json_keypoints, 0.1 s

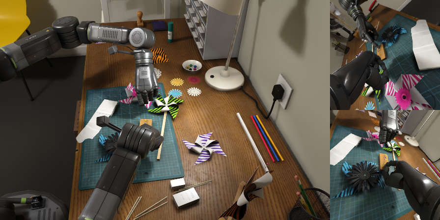R 563 -56 771, -20 17 -97, 62 79 2, 0, tips 33 78 94, 29 110 121, 5 40 64, -10 37 59, -22 38 55. L 606 138 782, 0 0 -100, 11 99 0, 0, tips 18 -39 106, 19 -53 107, 6 -44 65, -10 -41 58, -21 -41 53. Camera 520 -628 1454, 16 72 -68, 98 -22 0
{"right": {"points": [586.7, -76.9, 886.4, 557.1, -64.2, 770.4, 569.4, -48.5, 770.7], "thumb": [32.5, 77.8, 94.1], "index": [29.0, 109.7, 121.2], "middle": [5.2, 40.1, 63.7], "ring": [-9.8, 37.3, 58.5], "little": [-22.1, 37.9, 54.6]}, "left": {"points": [606.1, 138.3, 902.5, 607.2, 148.4, 782.5, 605.0, 128.5, 782.5], "thumb": [17.7, -39.0, 105.9], "index": [19.2, -52.5, 107.4], "middle": [6.3, -44.3, 65.0], "ring": [-9.9, -41.5, 57.8], "little": [-21.3, -40.8, 52.5]}}

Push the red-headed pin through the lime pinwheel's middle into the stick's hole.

{"right": {"points": [586.8, -75.9, 882.9, 556.2, -64.8, 767.0, 568.5, -49.0, 767.0], "thumb": [32.7, 77.6, 94.2], "index": [27.7, 106.0, 123.1], "middle": [5.8, 40.7, 63.6], "ring": [-9.7, 37.6, 59.0], "little": [-22.0, 38.0, 54.5]}, "left": {"points": [602.8, 131.3, 922.2, 603.7, 142.3, 802.3, 603.9, 122.3, 802.2], "thumb": [18.2, -41.9, 104.5], "index": [19.9, -49.4, 105.8], "middle": [6.3, -44.3, 64.9], "ring": [-10.3, -41.0, 58.4], "little": [-21.0, -40.8, 52.5]}}
